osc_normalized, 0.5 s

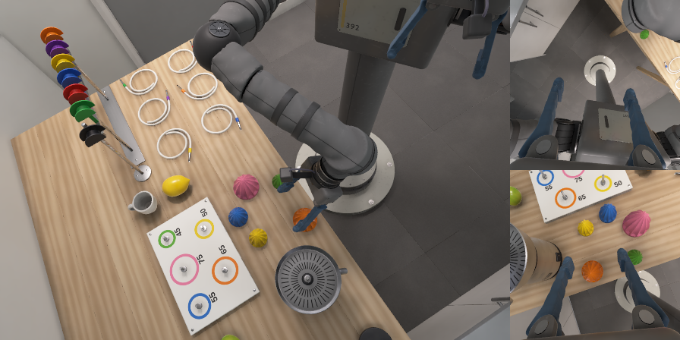R 570 -15 997, 35 -35 -87, -70 -71 1, 91. L 307 147 1301, 0 0 -100, 3 -100 0, 124. Camera 767 108 1782, -29 -29 -91, -44 88 -15

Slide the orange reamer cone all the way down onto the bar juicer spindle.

[-0.025, 0.174, -0.008, -0.001, 0.007, -0.437, -0.47, 0.000, 0.000, 0.000, 0.000, 0.000, 0.000, -1.00]
